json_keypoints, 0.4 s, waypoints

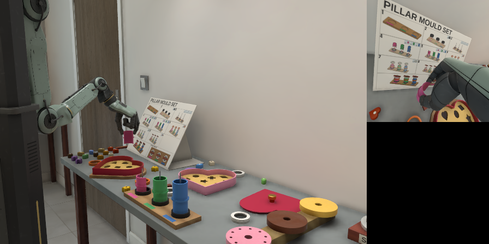R 506 -181 935, 17 4 -98, 24 -97 0, 23, tips 19 27 148, 20 85 150, 8 53 80, -13 50 71. Base. Camera -990 -809 1262, 96 23 -17, 23 -97 -1
{"arm": {"points": [485.2, -186.4, 1053.2, 500.9, -160.2, 935.2, 511.4, -202.1, 935.2], "thumb": [19.3, 26.9, 148.3], "index": [19.9, 85.2, 149.7], "middle": [8.3, 53.3, 80.2], "ring": [-13.2, 50.1, 70.7]}, "base": [0.0, 0.0, 0.000]}

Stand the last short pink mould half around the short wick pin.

{"arm": {"points": [485.4, -186.5, 1065.0, 502.5, -167.5, 947.0, 509.5, -194.9, 946.9], "thumb": [19.5, 31.8, 147.5], "index": [20.5, 80.5, 148.9], "middle": [8.3, 53.4, 80.2], "ring": [-13.2, 50.1, 70.6]}}
